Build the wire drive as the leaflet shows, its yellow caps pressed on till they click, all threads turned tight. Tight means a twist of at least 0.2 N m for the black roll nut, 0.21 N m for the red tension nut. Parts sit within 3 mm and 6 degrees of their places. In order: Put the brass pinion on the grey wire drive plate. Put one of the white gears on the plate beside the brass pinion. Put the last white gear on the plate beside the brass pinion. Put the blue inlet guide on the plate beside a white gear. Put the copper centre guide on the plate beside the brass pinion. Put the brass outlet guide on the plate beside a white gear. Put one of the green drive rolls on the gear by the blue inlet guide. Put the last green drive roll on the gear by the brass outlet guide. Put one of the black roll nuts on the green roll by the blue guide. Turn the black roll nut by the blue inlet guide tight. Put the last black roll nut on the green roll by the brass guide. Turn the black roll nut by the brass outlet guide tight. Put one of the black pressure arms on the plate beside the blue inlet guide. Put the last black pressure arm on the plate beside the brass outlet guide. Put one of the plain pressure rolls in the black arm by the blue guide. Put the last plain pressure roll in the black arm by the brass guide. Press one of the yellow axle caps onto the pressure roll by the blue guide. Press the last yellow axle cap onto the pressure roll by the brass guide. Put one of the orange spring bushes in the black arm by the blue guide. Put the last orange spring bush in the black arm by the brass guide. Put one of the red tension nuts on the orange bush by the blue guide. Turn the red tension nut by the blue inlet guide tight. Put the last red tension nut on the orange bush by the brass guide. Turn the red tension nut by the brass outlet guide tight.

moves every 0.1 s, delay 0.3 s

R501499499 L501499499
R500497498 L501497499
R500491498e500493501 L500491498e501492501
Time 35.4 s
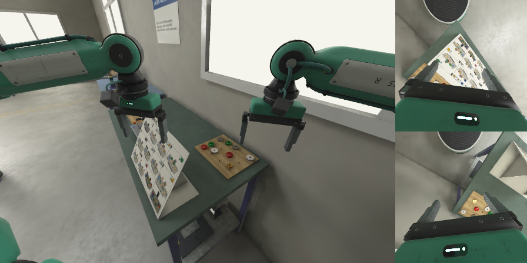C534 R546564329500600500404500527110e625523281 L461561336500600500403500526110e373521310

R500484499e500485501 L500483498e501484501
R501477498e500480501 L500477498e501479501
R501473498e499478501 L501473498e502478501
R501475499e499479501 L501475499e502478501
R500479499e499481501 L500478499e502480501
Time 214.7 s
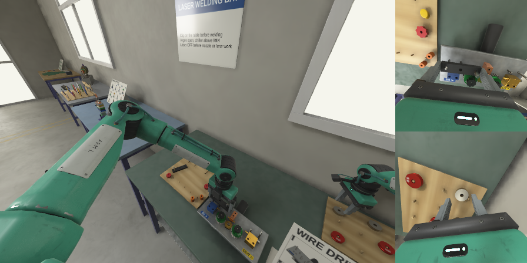C533 R662659336499600500523500597051e652562253 L524651339498600501574502432094e443553348

hold
hold
hold
L499498498499500499500
L499497498
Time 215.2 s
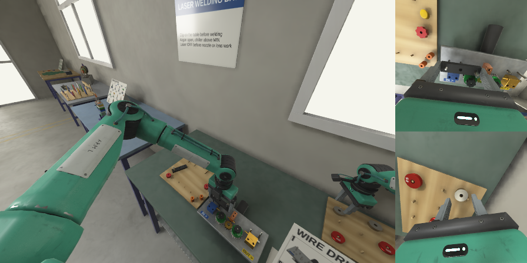C534 R662659336499600500523500597051e652562252 L524651339499600501574501432094e442553348

L499496499
L499495499
hold
hold
L499499500
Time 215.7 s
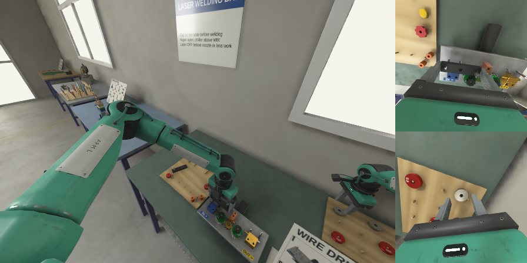C534 R662659336499600500523500597051e652562252 L524651338500600500574500432094e441553347

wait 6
L499499499500501500500
L499499499500502500500
L499499499500502500500
L498501500500502500500
L498503500
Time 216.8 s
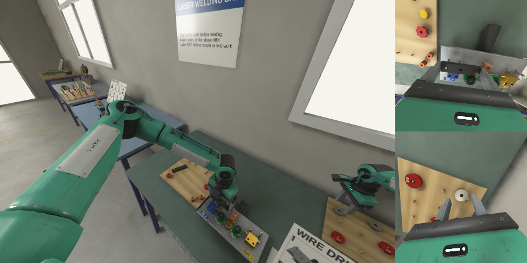C534 R662659336499600500523500597051e652562252 L524650338500600500573500432094e441552347

L499504499
L499504499
L499505499
L499507499
L499509499
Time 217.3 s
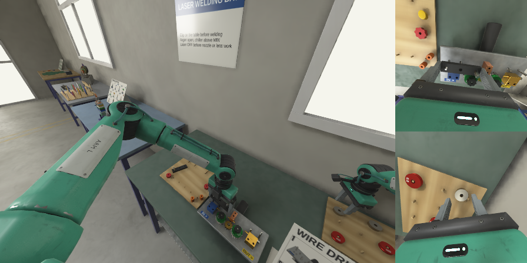C534 R662659336499600500523500597051e652562252 L524651338499600500571500430094e442553348

L499499500500500499500
L499499499499500499500
hold
hold
hold
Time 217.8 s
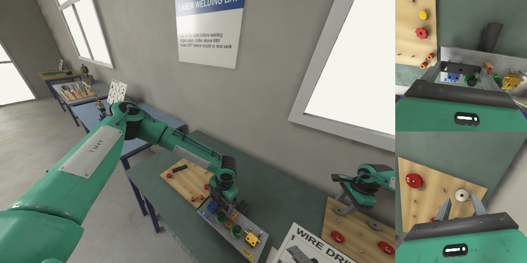C533 R662659336499600500523500597051e652563253 L524651339498600501571502430094e443553348

hold
hold
L499500499499500499500
hold
L499502499
L499504499
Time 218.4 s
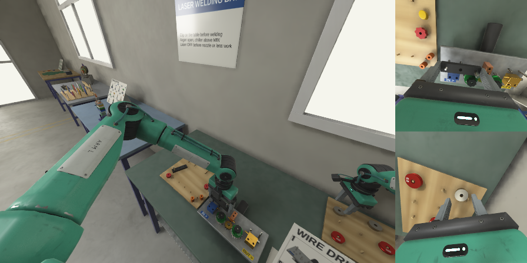C534 R662659336499600500523500597051e652562252 L524651338499600500572501430094e442553348

L499506499
L499508499
L499511499
L499500500500500500500
L499498499499500499500
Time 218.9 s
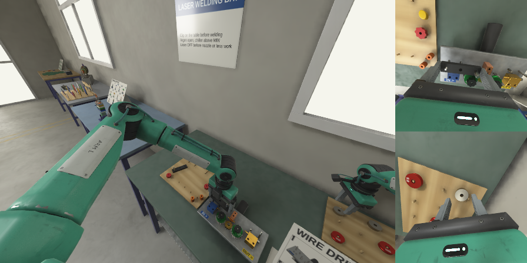C533 R662659336499600500523500597051e652562253 L524652339498600501572502430094e442554348

hold
hold
hold
hold
L499499499500500499500
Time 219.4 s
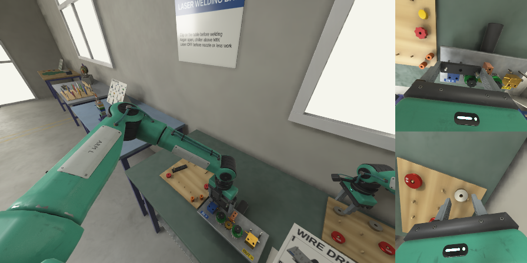C534 R662659336499600500523500597051e652562252 L523652338498600500572501431094e442554347

L499500499
L499501499
L499502499
L499503499
hold
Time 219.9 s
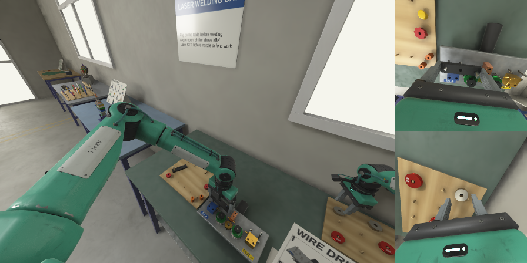C534 R662659336499600500523500597051e652562252 L524652338499600500572501430094e441554348

L499502499499501499500
hold
L499503499499500499500
hold
L498502498
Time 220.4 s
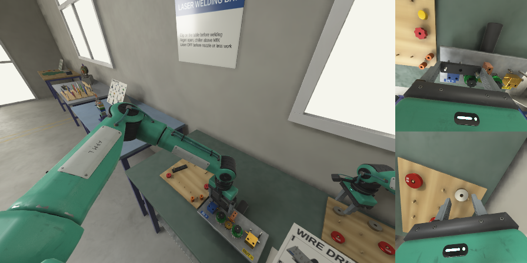C533 R662659336499600500523500597051e652562252 L524652338499600500571501430094e442554348

L498502499
L498503500
hold
L499502500
L500502501
hold
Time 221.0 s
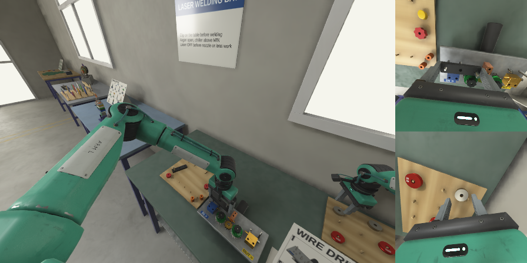C533 R662659336499600500523500597051e652562252 L524652339499600500572501430094e442554348

L500503499
hold
L501502499
L500502498
L500502497
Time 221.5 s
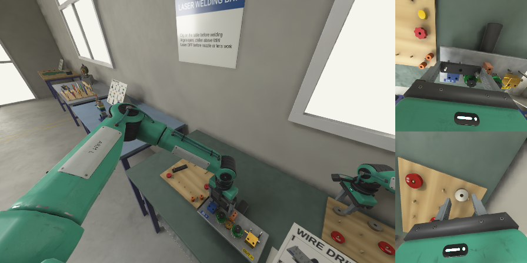C533 R662659336499600500523500597051e652562253 L524652339499600500572501430094e442555348

L499502497
L498502497
hold
L497502497
L496502498
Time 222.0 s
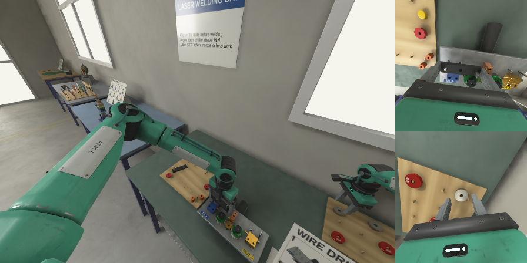C534 R662659336499600500523500597051e652562252 L524652338499600501572501430094e442554348

hold
L499501499
L500501498500500500500
L499502499
L499502499
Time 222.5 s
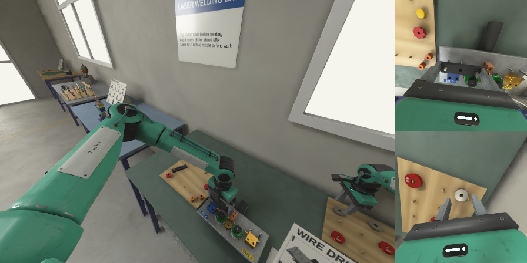C534 R662659336499600500523500597051e652562252 L523653338500600500571500430094e441555348

L499502499
L499502499
L499503499501501500500
L499503499
L499502499
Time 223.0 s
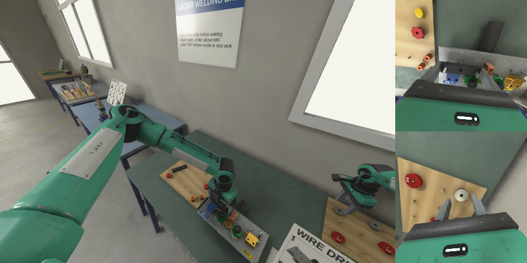C534 R662659336499600500523500597051e652562252 L523654338499600500571500430094e441556348

L499502499
L499503499
L499504499
hold
L498504500
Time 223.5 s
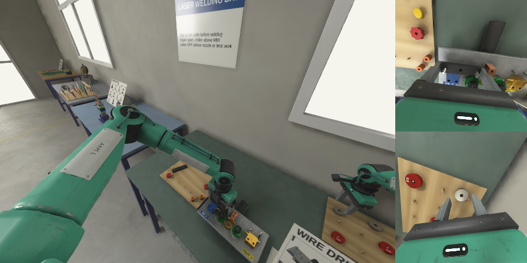C533 R662659336499600500523500597051e652562252 L523656338499600501571501429094e442557348

hold
L498500499
L498501499
L498502499
L498503499
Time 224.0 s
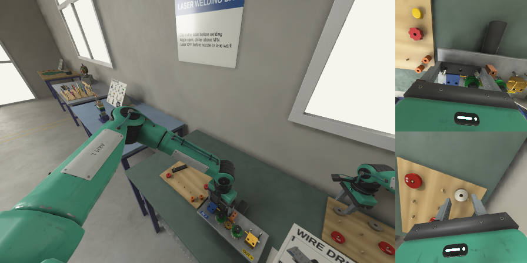C534 R662659336499600500523500597051e652562252 L523657338499600501571501429094e442558348

L498503499
L499502499
L499501499
L499501499501500500500
L499502500
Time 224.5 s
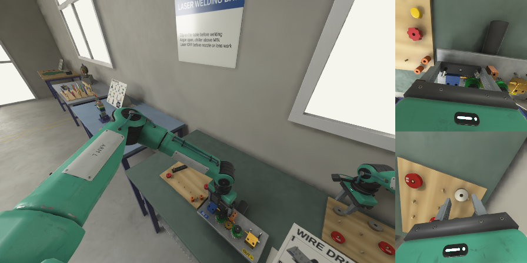C534 R662659336499600500523500597051e652562252 L523658338499600501571501429094e442559348

L499502500
L499503500
L499504500500500500500
hold
L498503499500499500500
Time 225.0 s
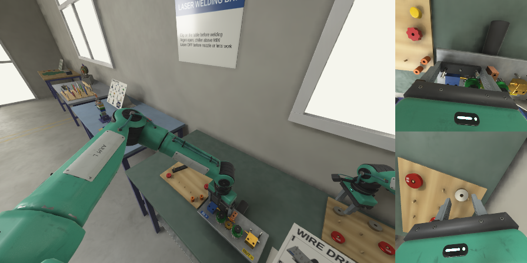C533 R662659336499600500523500597051e652562252 L524659338500600501571501429094e443559348

L499502499499499499500
L499502499498500499500
hold
L499499499500500500500
hold
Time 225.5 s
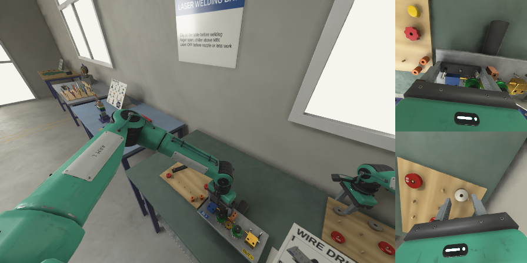C534 R662659336499600500523500597051e652562252 L524659338501600499571498430094e441560348

hold
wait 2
L499499499500500500510
L499499499501500500506
hold
hold
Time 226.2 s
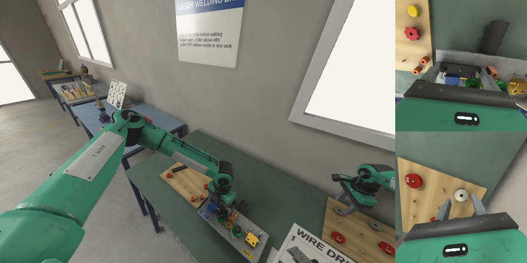C534 R662659336499600500523500597051e652562252 L524659338501600498571499430094e441560348

hold
L498497500
L498487500501500500500
L498474500
L497463502500497500500
L493460506500494500500e487477498
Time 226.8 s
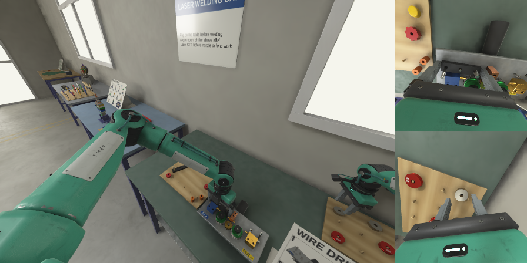C534 R662659336499600500523500597051e652562252 L523659338500600499571499430100e441560348

L484471517500489500500e481483498
L476487528500485500500e476494498
L472499533500483500500e477502498
L471505533500482500500e479505498
L472506533500482500500e481506498
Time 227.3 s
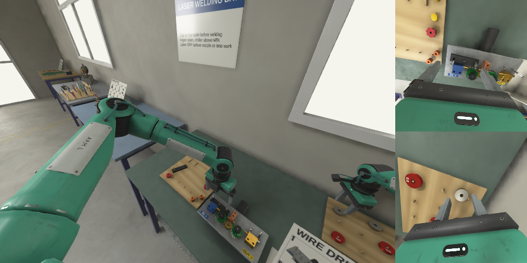C533 R662659336499600500523500597051e652562252 L520642342501600500578500437100e434550347

L472506532500482500503e480506497
L472507532500482500500e482506497
L472506533500482500500
L472506534500482500500
L471507533500482500500
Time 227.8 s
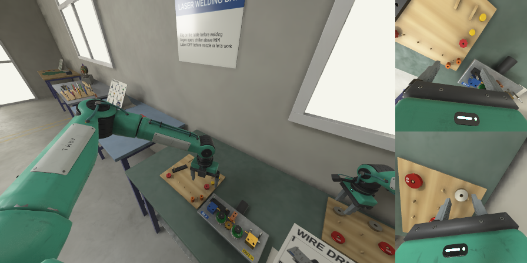C534 R662659336499600500523500597051e652562252 L505644361500600500594500467103e421551346

L472507532501483500500e490507498
L472507533501483500500e494506499
L472506533500482500500e497507500
L472506533500482500500
L472507533501482501500
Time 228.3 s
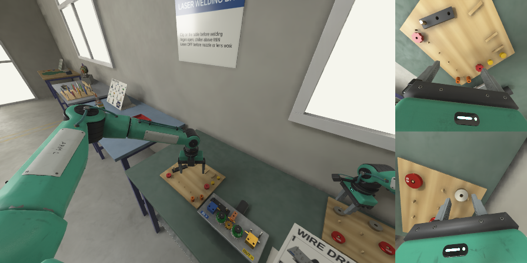C534 R662659336499600500523500597051e652562252 L490648379501600500600499500103e413554344

L473508531501483501500
L478511525500486500500
L484514517500489500500
R499499499 L492513509501493500500
L497510502e506507502
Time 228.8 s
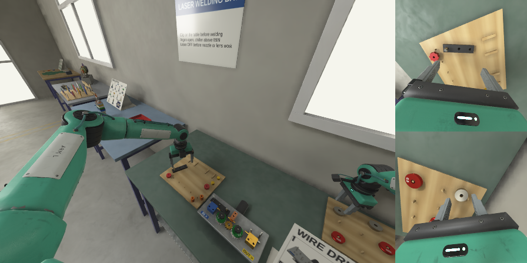C534 R662659336499600500523500597051e652562252 L476652398500600500594500534103e410559343

L499505499e506503502
Le504501501
hold
hold
hold
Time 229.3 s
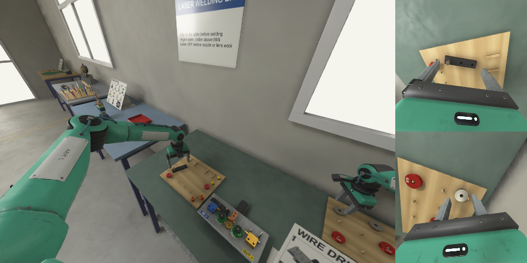C534 R662659335499600500523500597051e652562252 L471659403500600500590500544103e411563344

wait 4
L499507499
L499516499500501500500
L499518499
L499516499
L499512499
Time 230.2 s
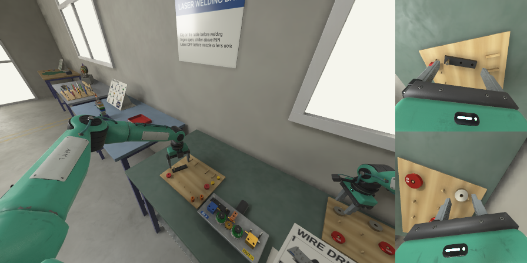C534 R662659336499600500523500597051e652562252 L471660403500600500590500544103e411563344

L499510499500500499500
hold
L499501499
hold
L499499499500500500480
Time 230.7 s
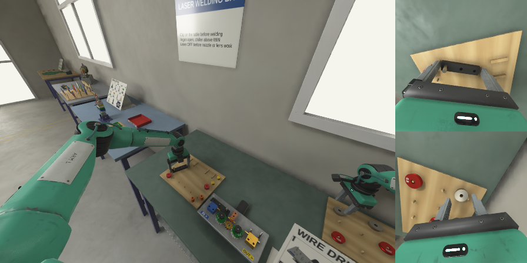C534 R662659336499600500523500597051e652562252 L471668403500600500590500543103e413569344

hold
L499499499
hold
L499493499
L499481499e501488501
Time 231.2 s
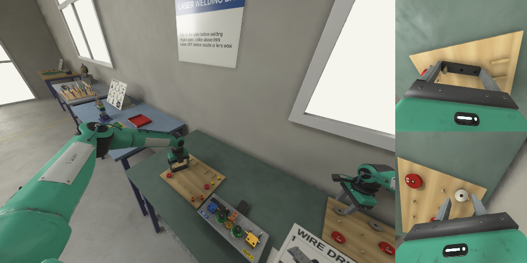C534 R662659336499600500523500597051e652562252 L471669403500600500590500543094e413569344

L502468496500501500500
L506459490500505500500
L514463481499509500500
L524475471499512500500e504485501
L531486464500513500500e508489502
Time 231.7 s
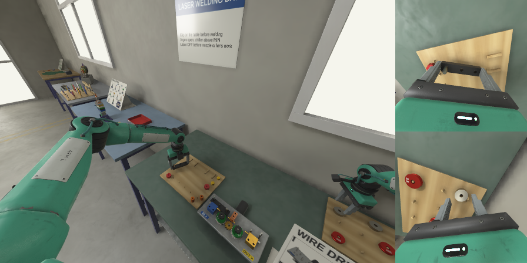C534 R662659335499600500523500597051e652562252 L472659402500600500591500542094e411564344

L533491462500514500500e512491503
L533493462500514500500
L532494461500514500500
L532495461499514500500
L533494462499514500500e523496505
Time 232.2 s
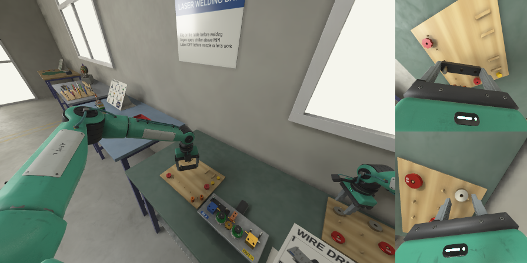C534 R662659336499600500523500597051e652562252 L487649385500600500598500519094e412555344

L532494462500514500500e523494504
L532494461500514500500e525496504
L532494461500514500500e527498504
L533494462500514499500e528497503
L532495462500514499500
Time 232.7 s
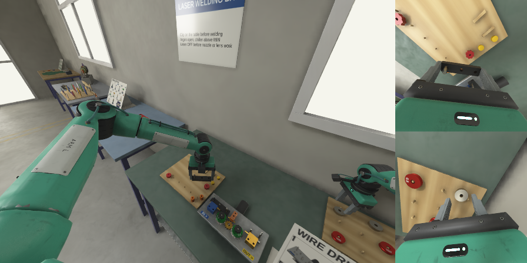C534 R662659336499600500523500597051e652562252 L506646364500600500600500492094e422551346

L532494462499514500500
L532493462499514500500
L532494461500515500500e535499500
L532495461500515499500e537498498
L532495461500514499500e538499496
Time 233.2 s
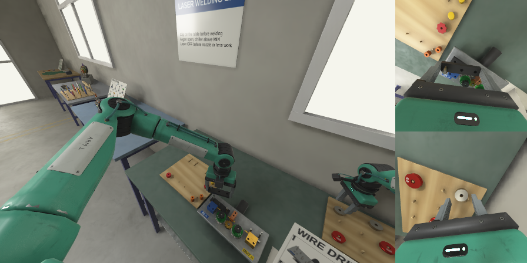C534 R662658336499600500523500597051e652562252 L524643343500600499594500465094e437550347

L531494462500513500500
L531493464500513500500
L526498469500512500500
L519506477500509499500
L511510485500506499500e517508496
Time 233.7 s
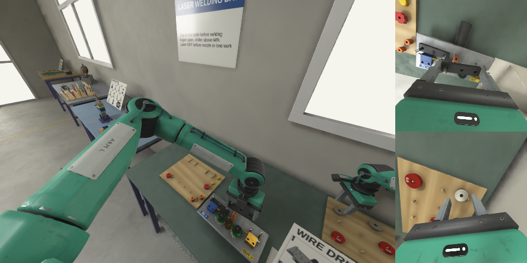C534 R662659336499600500523500597051e652562252 L543641322499600500581500441094e458550345

L503510493e509507498
L499507499e502505500
Le501503500
hold
hold
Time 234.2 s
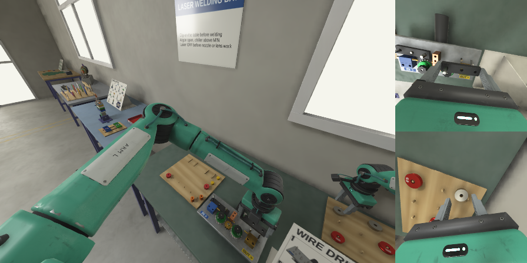C533 R662659336499600500523500597051e652562252 L550645314500600500573500432094e470553343

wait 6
L499500500
L499501500
L499503500
L499504499
L499504499
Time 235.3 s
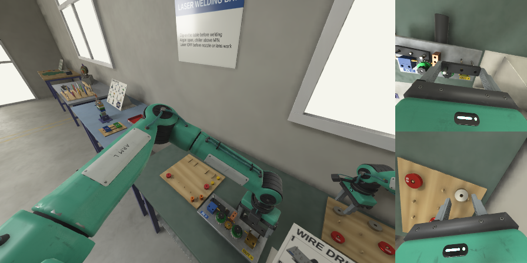C533 R662659336499600500523500597051e652562252 L550646314500600500573500432094e470553343

L499504499
L499504499
L498505499
L498505500
L499504500
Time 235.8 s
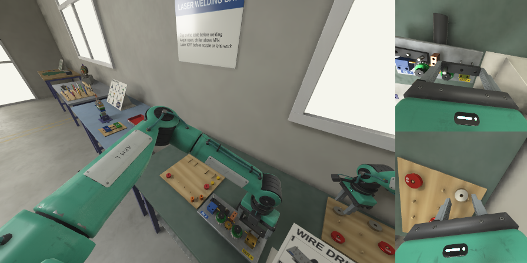C534 R662659336499600500523500597051e652562252 L550648314500600500573500432094e470555343

L499504499
L498504499
L498504499
L499504499
L499504499
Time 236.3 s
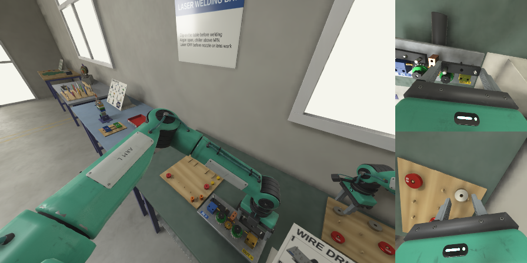C534 R662659336499600500523500597051e652562252 L550651314500600500573500432094e471557343

L499504500
L499504500
L499505500
L499505499
L499504499
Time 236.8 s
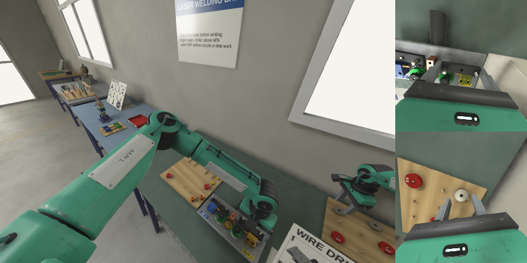C534 R662659336499600500523500597051e652562252 L550654314500600500573500432094e471559343

L498504499
L498504499
L499504499e503503500
L499504499e503502499
L499502500e502501499
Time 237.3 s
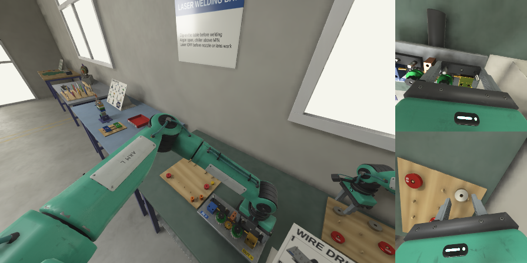C534 R662659336499600500523500597051e652562252 L550657314500600500573500432094e472561343

hold
hold
hold
R499506499 L499501499500500500510
R499514499 L499501499500500500506
R498515499
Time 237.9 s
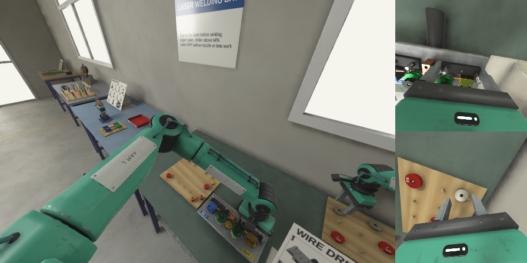C533 R662659336499600500523500597051e652562252 L550659314500600500573500432094e472562343

R498512500
R499510500
R499507499500500499500 L499497499
R499504499 L499487500
R499500499500500499477 L498474500501500500500
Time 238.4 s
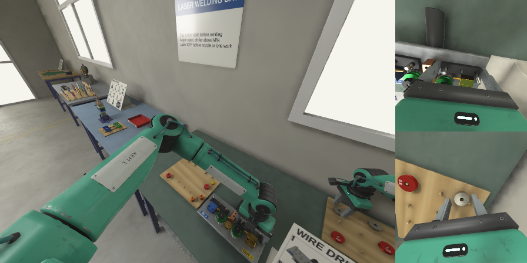C533 R661666336499600500523500597051e651566254 L550659314500600500573500432100e472562342

L498462500
R499498499501500500500 L497456503500498500491e491475501
R499498499 L491466516499492500500e484480503
L485480530500485500486
L481491538500482500500
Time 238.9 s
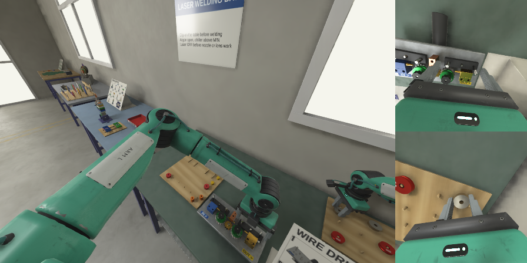C534 R662668336501600499522500597037e650567255 L550649314500600501573500432100e470556343

R498496500 L480496540500482500491
R496486499500501500500 L480498540500483500500e478500504
R490477498500504500500 L480498540500483500492e479499503
R474476497500508500500 L480498540500482500500
R457481498500513500500 L480498540500482500491
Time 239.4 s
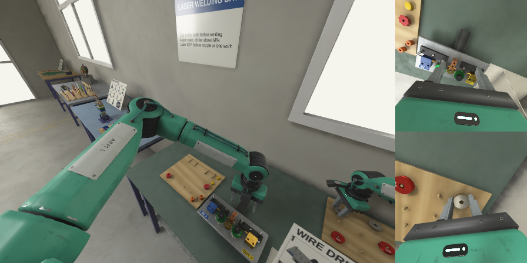C534 R662668336500600500522500597036e651567254 L543639330500600500588500453074e457549345

R449487498499515500500e497489506 L480498540500483500500
R448491498499515500500e495490511 L481498540501483500492
R448492498500515500500e495493511 L481498540501482500500
R447492497500515500500e494495513 L481497539500483500491
R447491497500516501500e492492516 L480497539500483500500
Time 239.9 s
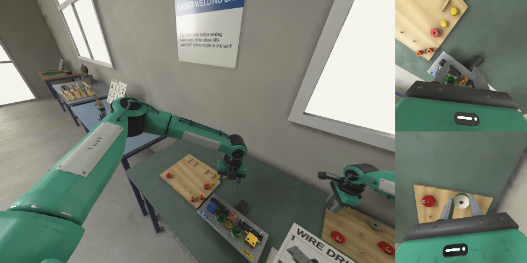C533 R645658335500600500540500592036e652560252 L533638353500600499599500485057e446550347

R447491497500516501500 L480499539500483500493
R447491498500515500500 L481499538500483500500
R448492498500515500500 L484498534501485500496e502503501
R448492497500515500500 L487498526501489500500
R448491497500515500500 L491498517501492500500
